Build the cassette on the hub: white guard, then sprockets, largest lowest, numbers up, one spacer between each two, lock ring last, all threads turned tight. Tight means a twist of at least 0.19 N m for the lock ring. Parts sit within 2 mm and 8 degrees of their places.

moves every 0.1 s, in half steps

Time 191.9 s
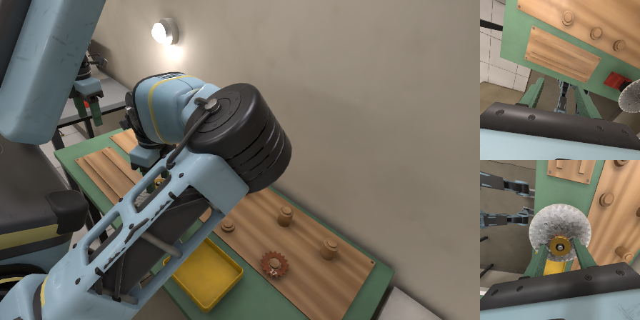C539 R462623375500600500525500597051e504543316 L404609423500600500583500445060e332579438

R500502500500394500500
R500502500500394500500
R500500500500396500500
R500500500500396500500e513524504
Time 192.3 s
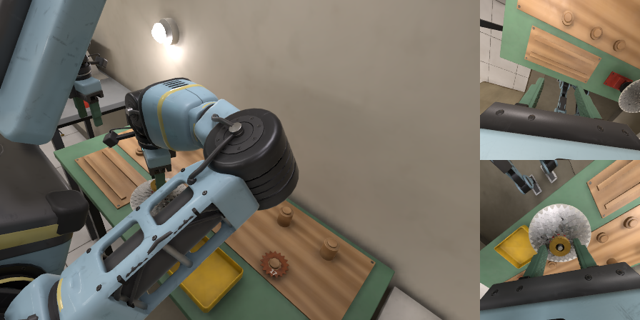C539 R461623375499600500448500585051e509551317 L404609423500600500583500445060e332579438

R500500500500396500500
R500500500500396500500
R500500500500396500500
R501500501500394500500
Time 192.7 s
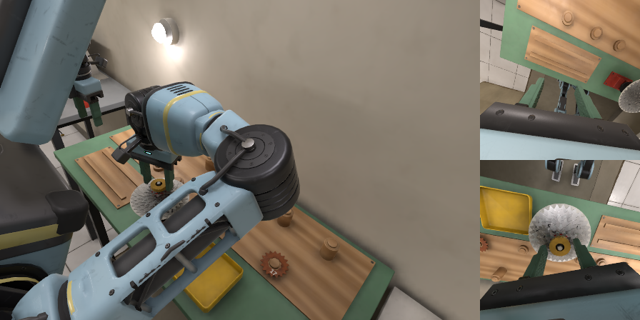C539 R462623375499600500406499533051e512557318 L404609423500600500583500445060e332579438

R500500500500394500500e507520504
R500500500500396500500
R500500500500396500500
R500502500500396500500
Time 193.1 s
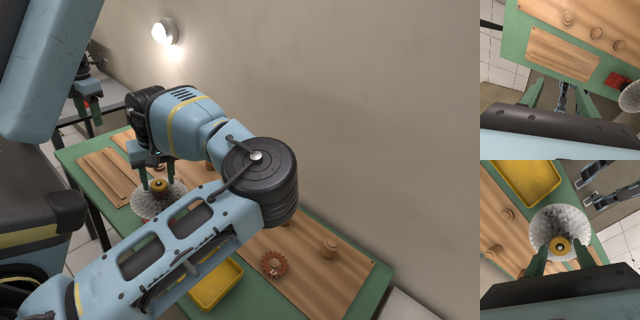C539 R462623375499600500415500447051e514562319 L404609423500600500583500445060e332579438

R500500500500396500500
R500500500500394500500e504514501
R500500500500396500500
R500500500499396499500
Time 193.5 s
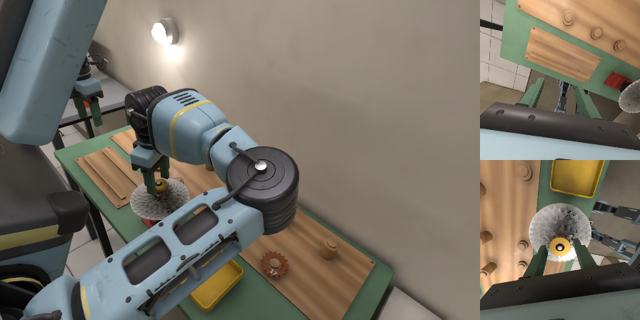C539 R462623375499600500478500403051e515566319 L404609423500600500583500445060e332579438

R500500500499396499500
R500500500500394500500
R500500500500396500500e504516501
R500502500500396500500
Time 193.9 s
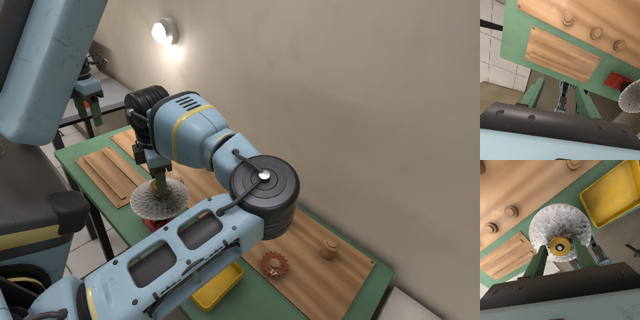C539 R462623375500600500553501415051e516571320 L404609423500600500583500445060e332579438

R500500500500394500500
R500500500500396500500e499510504
R500500500499420499500
R500500500499462499500
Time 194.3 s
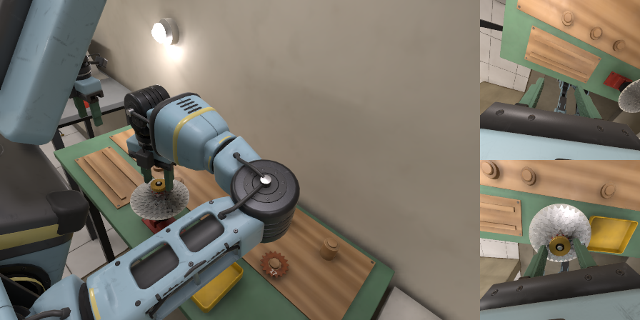C539 R462623375500600500594500465051e516573321 L404609423500600500583500445060e332579438

R500502500500490500500
R500500500
R500500500500500500475
hold
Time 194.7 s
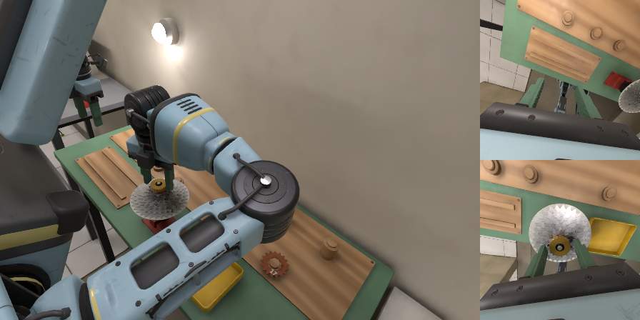C539 R462623375500600500594500467044e516574321 L404609423500600500583500445060e332579438

hold
hold
hold
hold
R500500500500524500500
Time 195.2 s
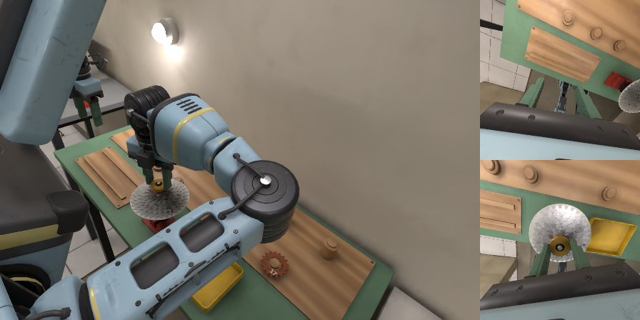C539 R462623375500600500594500465039e516574321 L404609423500600500583500445060e332579438

R500500500500566500500
R500500500500596500500
R500500500500604500500
R500500500500604500500e499480496
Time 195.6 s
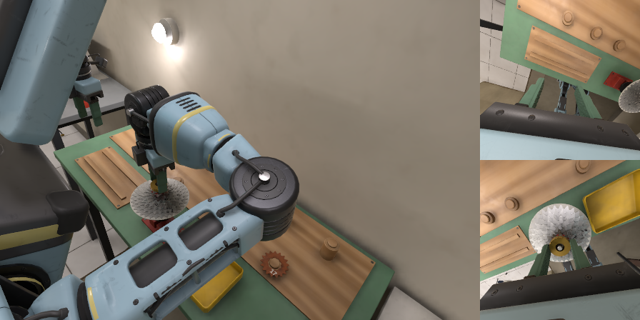C539 R462623375500600500549500413039e516572321 L404609423500600500583500445060e332579438

R500500500501604501500
R500500500501604499500
R500500500501606499500
R500500500501604501500e496474493
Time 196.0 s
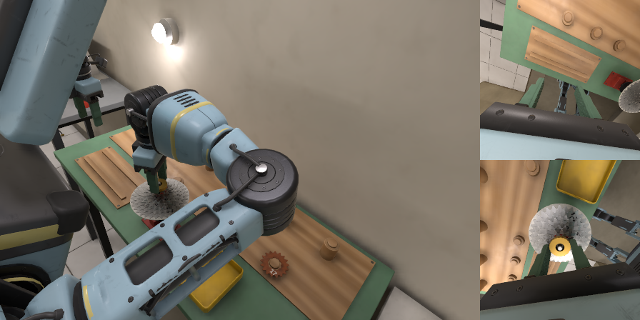C539 R462624375500600500473500404039e515568320 L404609423500600500583500445060e332579438

R500500500501606501500
R500500500501606499500
R500500500501604499500
R500500500501604499500
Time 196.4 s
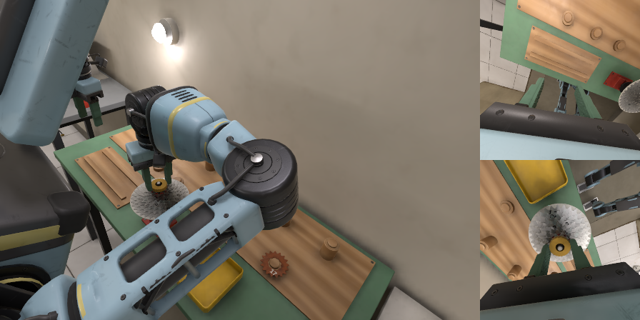C539 R462624375499600500412499452039e514563319 L404609423500600500583500445060e332579438

R500500500501604499500
R500500500501604499500e490472496
R500500500501604499500
R500500500500604500500
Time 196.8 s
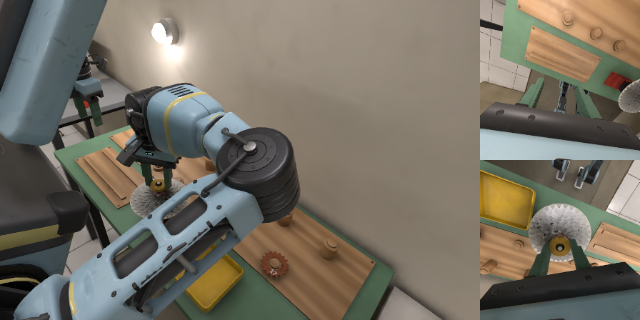C539 R462624375499600501404499528039e512558318 L404609423500600500583500445060e332579438

R500500500500604500500
R500500500500606500500e484466496
R500500500500606500500
R500500500500604500500
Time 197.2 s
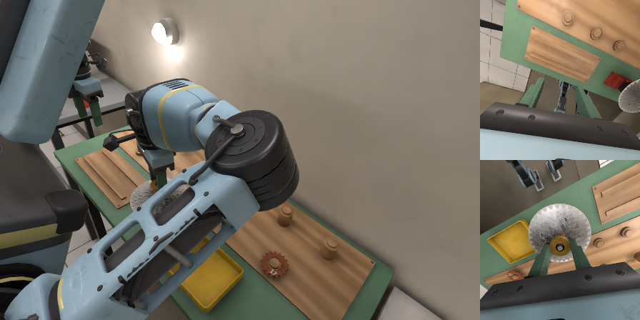C539 R462624375500600500452499588039e510551317 L404609423500600500583500445060e332579438

R500500500500604500500
R500500500500604500500
R500500500500606500500
R500500500500606500500
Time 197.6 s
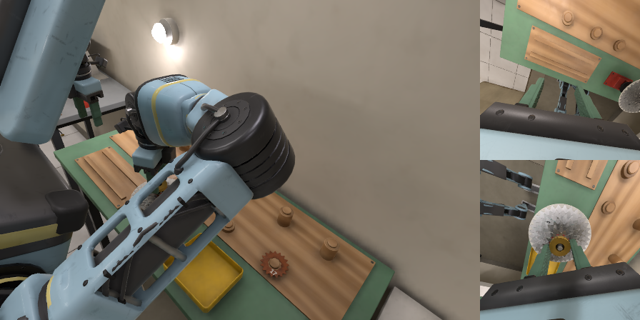C539 R462624375500600500529500596039e506546316 L404609423500600500583500445060e332579438

R500500500500606500500e472462495
R500500500500580500500
R500500500500540500500
hold
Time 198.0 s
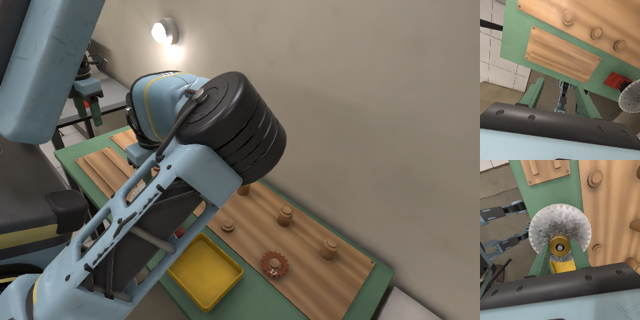C539 R462624375499600500569500572039e502540315 L404609423500600500583500445060e332579438

hold
R500500500500500500512
hold
hold
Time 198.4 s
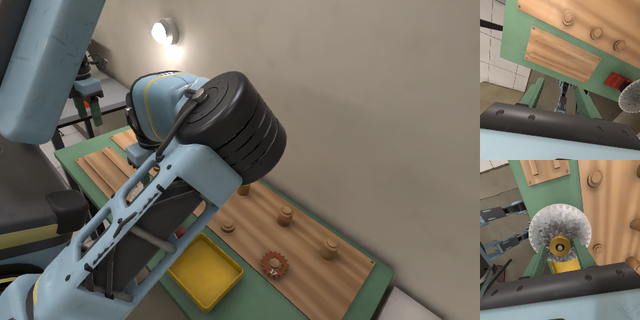C539 R462624375499600500569500572051e502540315 L404609423500600500583500445060e332579438

hold
R500500500500492500500
R500500500500456500500
R500500500500416500500e517522503
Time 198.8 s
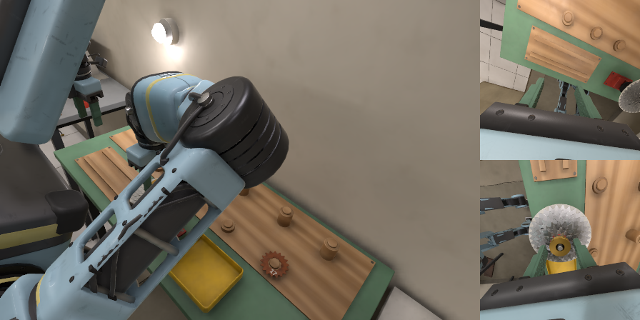C539 R462624375499600500551500586051e503541316 L404609423500600500583500445060e332579438

R500500500500398500500
R500500500500396500500
R500500500500396500500
R500500500500394500500
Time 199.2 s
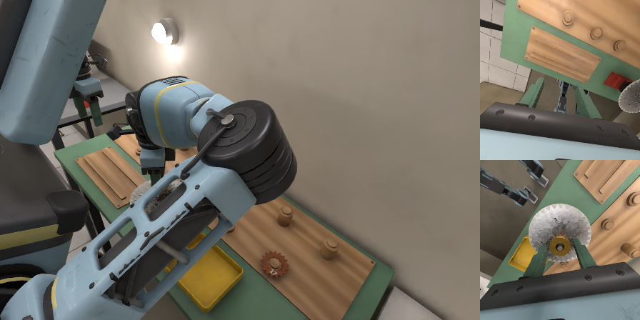C539 R462624375499600500485500599051e508548316 L404609423500600500583500445060e332579438

R500500500500396500500e514528505
R500502500500396500500
R500500500500396500500
R500500500500394500500e510522504
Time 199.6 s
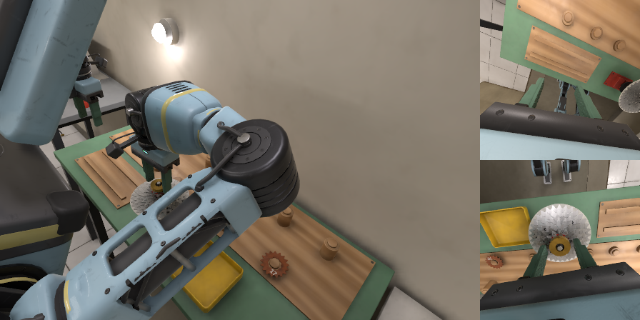C539 R461624375499600500414499550051e511555317 L404609423500600500583500445060e332579438

R500500500500396500500
R500500500500396500500
R500502500500396500500
R500500500500394500500
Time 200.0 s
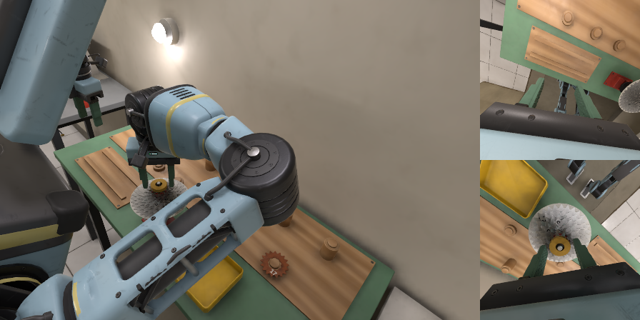C539 R462624375499600500403499474051e513560318 L404609423500600500583500445060e332579438

R500500500500396500500e506518503
R500500500500396500500
R500500500500396500500
R500500500500396500500
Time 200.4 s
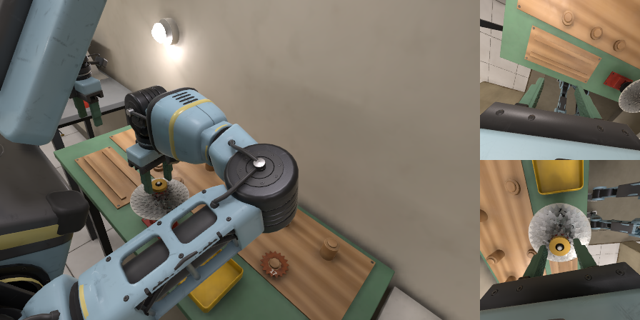C539 R462624375499600500450500413051e515565319 L404609423500600500583500445060e332579438

R500500500500396500500e504514501
R500500500500396500500
R500500500499394499500
R500502500499396499500
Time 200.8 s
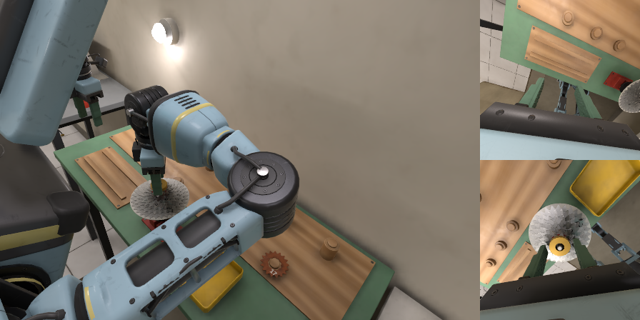C539 R462624375500600500527500404051e515569320 L404609423500600500583500445060e332579438

R500502500500396500500e504518501
R500500500500396500500
R500498500500396500500
R500502500500402500500
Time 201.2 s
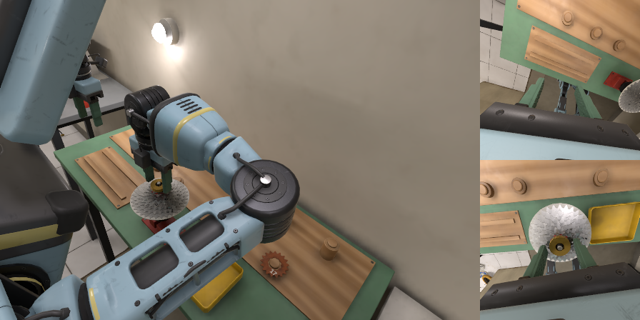C539 R461624375499600500587501450051e516573321 L404609423500600500583500445060e332579438

R501500501500438500500e500502500
R500500500499478499500
hold
R500502500500500500475
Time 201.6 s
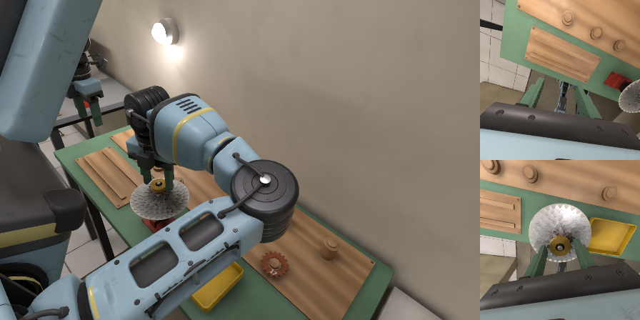C539 R461624375500600500594500467049e516573321 L404609423500600500583500445060e332578438

hold
hold
hold
R500500500500508500500
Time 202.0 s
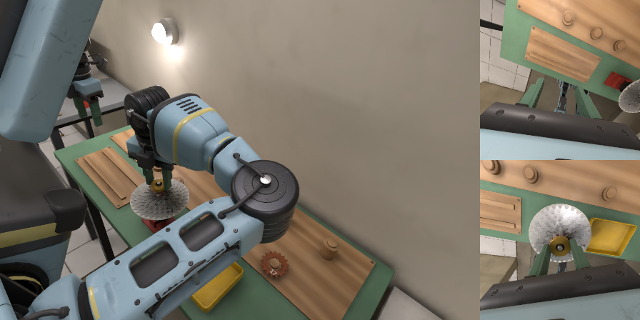C539 R462624375500600500594500467039e516573321 L404609423500600500583500445060e332578438

R500500500500544500500
R500500500500584500500
R500500500500602500500
R500500500500604500500
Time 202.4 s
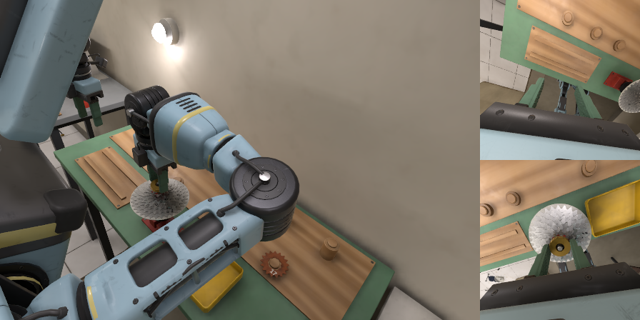C539 R462624375500600500558500418039e516572321 L404609423500600500583500445060e332578438

R500500500501604501500e500480494
R500500500501606501500
R500500500501606499500
R500500500501606499500
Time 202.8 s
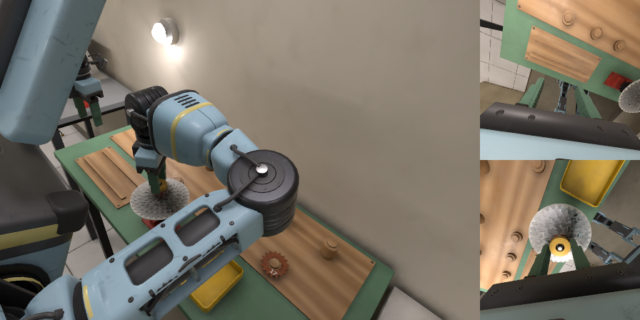C539 R462624375500600500483500402039e515568320 L404609423500600500583500445060e332579438

R500500500503604500500e494474494
R500500500503606500500
R500500500501606499500
R500500500501604499500
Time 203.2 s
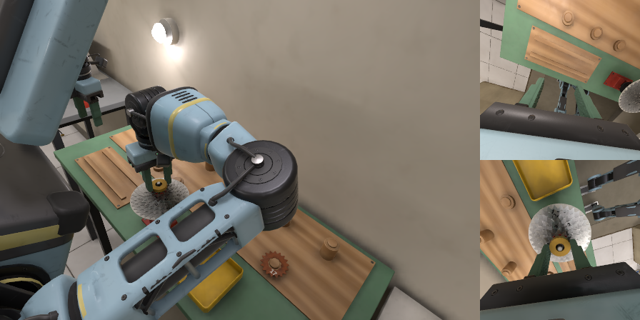C539 R462624375499600500418499443039e514563319 L404609423500600500583500445060e332579438

R500500500501604499500
R500500500501604499500e490470496
R500500500501604499500
R500500500500604500500
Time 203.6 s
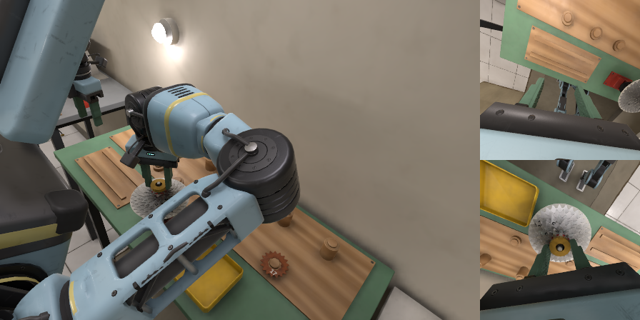C539 R462624375499600501402499518039e513558318 L404609423500600500583500445060e332579438

R500500500500606500500
R500500500500604500500
R500500500500606500500e484470496
R500500500500606500500
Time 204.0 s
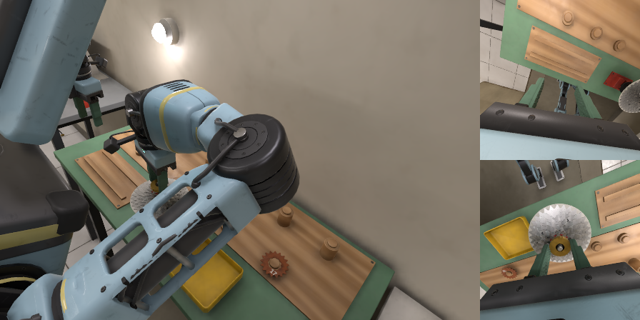C539 R462624375499600500444499583039e510553317 L404609423500600500583500445060e332579438

R500500500500604500500
R500500500500604500500
R500500500500604500500e479466496
R500500500500606500500
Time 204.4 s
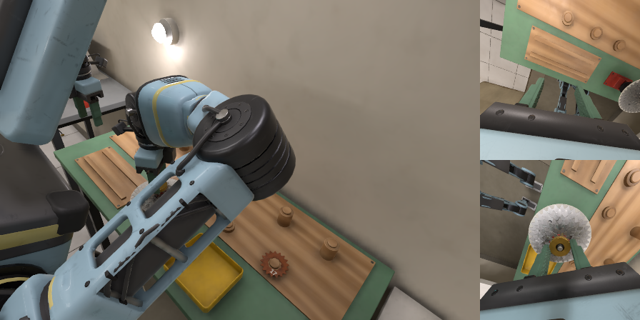C539 R462624375499600500519500598039e506546316 L404609423500600500583500445060e332579438

R500500500500606500500
R500500500501598499500e472464495
R500500500501560499500
R500500500500520500500
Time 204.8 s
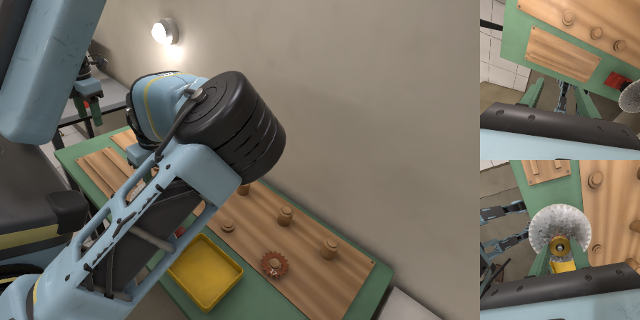C539 R462624375499600500569500573039e502540315 L404609423500600500583500445060e332579438

hold
hold
R500500500500500500512
hold
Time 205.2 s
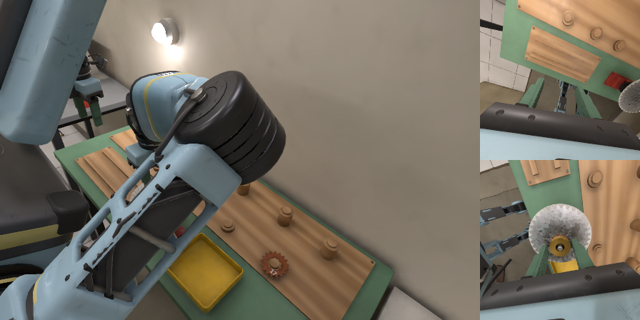C539 R462624375499600500569500572051e501540315 L404609423500600500583500445060e332579438

hold
hold
R500500500500476500500
R500500500500432500500
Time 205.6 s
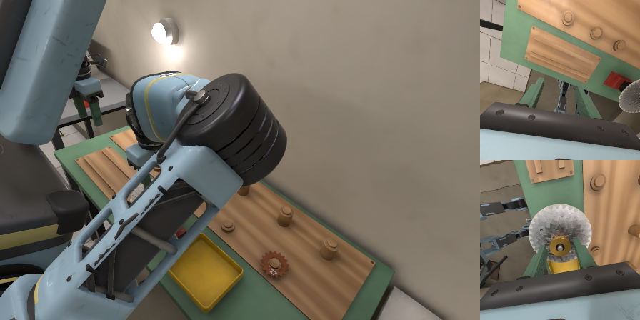C539 R461624375499600500558500581051e502541316 L404609423500600500583500445060e332579438

R500500500500402500500
R500500500500392500500e521528504
R500500500500392500500
R500500500500392500500
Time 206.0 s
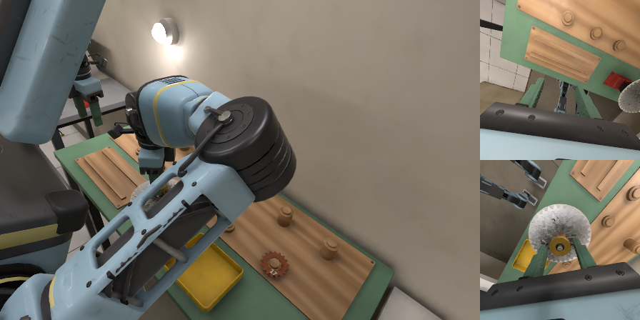C539 R461624375499600500482500598051e507547316 L404609423500600500583500445060e332579438

R500502500500392500500
R501500501501392499500
R500500500500392500500e513526504
R500500500499390499500
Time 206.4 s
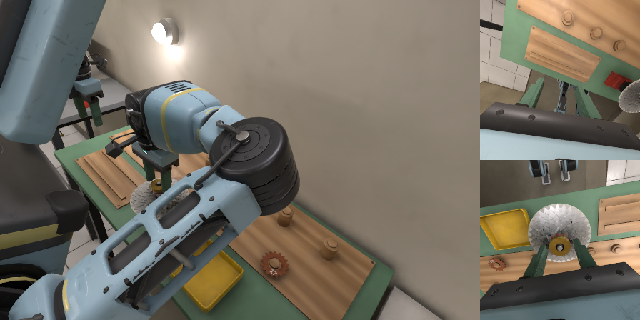C539 R462624375499600500422499563051e511554317 L404609423500600500583500445060e332579438

R500500500499390499500
R500500500500392500500
R500500500500394500500e510522501
R500502500500392500500
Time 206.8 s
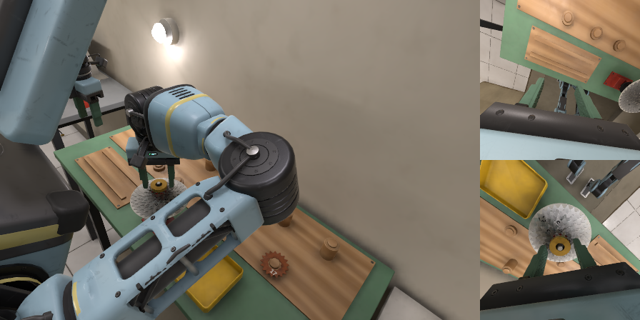C539 R462624375500600500403500476051e513560318 L404609423500600500583500445060e332579438

R500500500500392500500
R500500500500392500500e506518503
R500500500500392500500
R500500500500392500500
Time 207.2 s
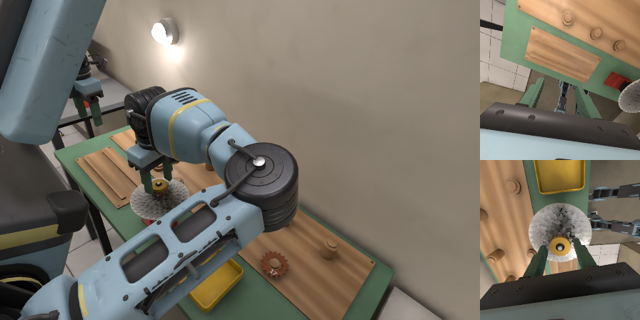C539 R462624375500600501451501413051e514564319 L404609423500600500583500445060e332579438

R500502500499392499500
R500500500499392499500
R500500500499392501500e503516503
R500500500499392501500
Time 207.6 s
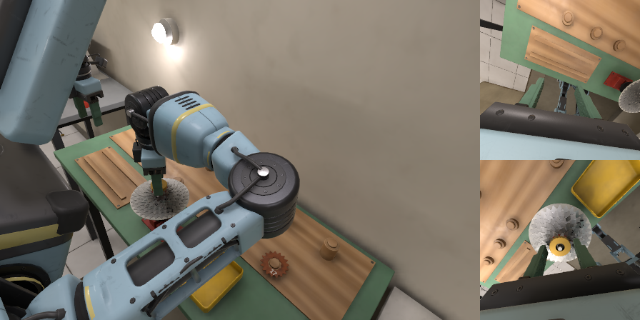C539 R462624375499600500530500405051e515569320 L404609423500600500583500445060e332579438

R500500500500390500500
R500500500500392500500
R500500500499392499500e499510504
R500500500499392499500
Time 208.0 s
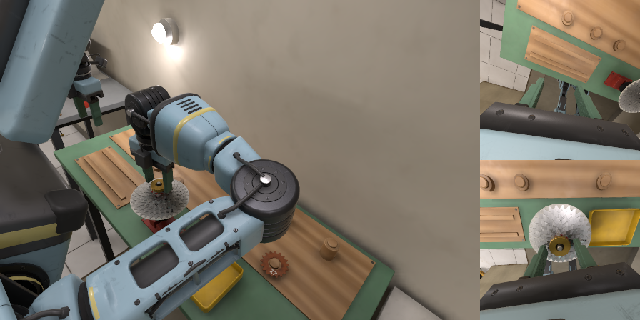C539 R462623375500600500590500457051e516573321 L404609423500600500583500445060e332578438

R500502500500418500500
R500504500500460500500
hold
hold
R500500500500502500475
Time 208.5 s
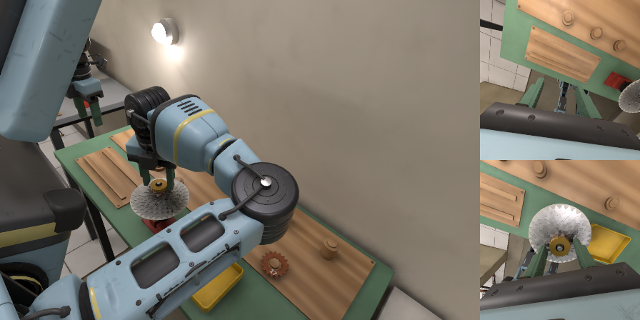C539 R462624375500600500599500484051e516575321 L404609423500600500583500445060e332578438

hold
R500500500500500500500
hold
hold
hold
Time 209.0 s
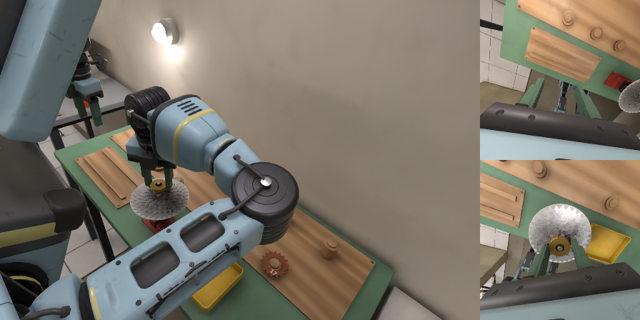C539 R462624375500600500599500484039e516575321 L404609423500600500583500445060e332578438

hold
hold
R500500500500524500500
R500500500500566500500
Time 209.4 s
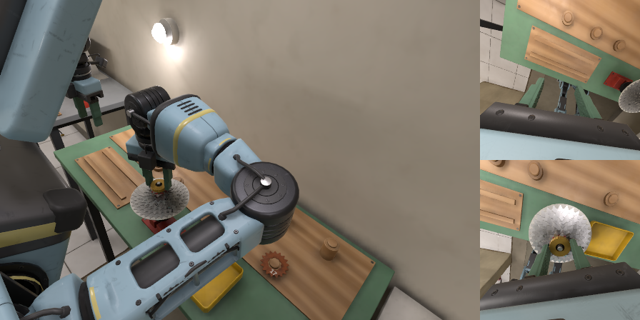C539 R462624375500600500595500470038e516575321 L404609423500600500583500445060e332578438

R500500500500594500500e500484497
R500500500500604500500
R500500500500604500500
R500500500501604499500
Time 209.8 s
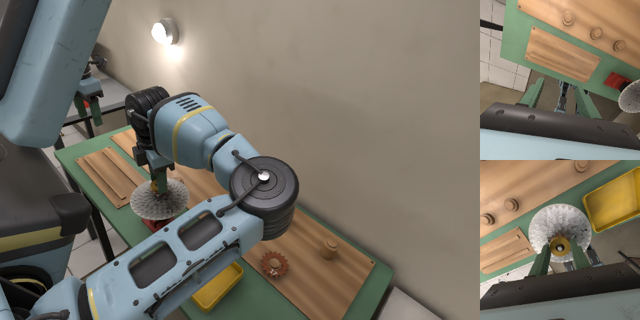C539 R462624375500600500547500412038e516571320 L404609423500600500583500445060e332580438

R500500500501604499500e499480496
R500500500501604501500
R500500500501604501500
R500500500500606500500e494478497
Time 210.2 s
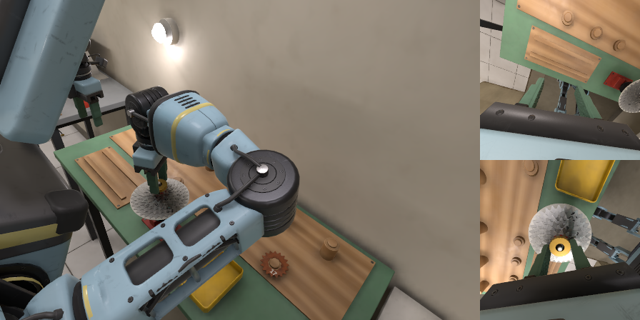C539 R462624375499600500471500404038e515568320 L404609423500600500583500445060e332579438

R500500500501606499500
R500500500501606499500
R500500500500604500500e493476496
R500500500500606500500
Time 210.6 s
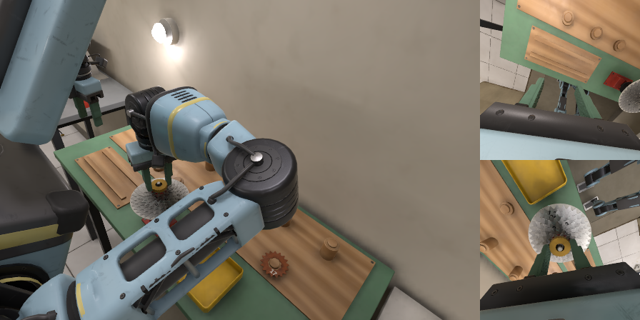C539 R462624375499600500416499445038e514563319 L404609423500600500583500445060e332579438

R499500501501604499500
R500500500501604499500
R500500500501604499500
R500500500500604500500e489470495
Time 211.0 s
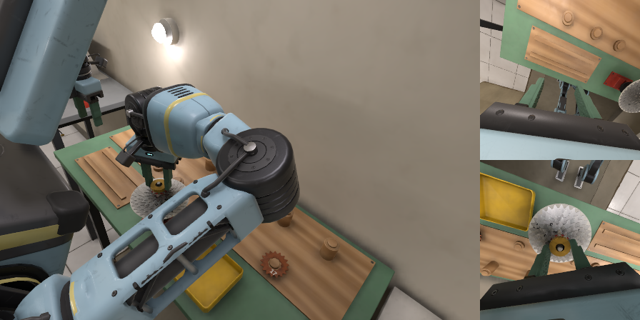C539 R462624375499600500405499530038e512558318 L404609423500600500583500445060e332579438

R500500500500606500500
R500500500500606500500
R500500500500606500500
R500500500500604500500
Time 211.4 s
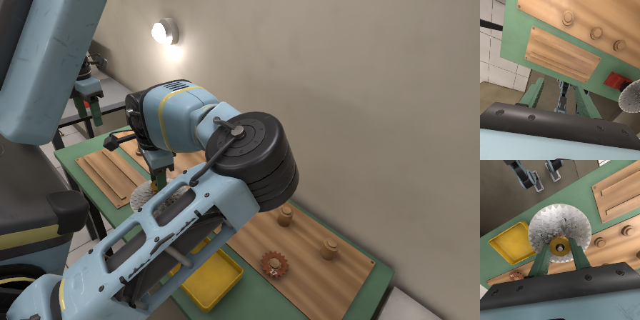C539 R462624375499600500455500589038e510552317 L404609423500600500583500445060e332579438

R500500500500582500500
R500500500500540500500
hold
hold
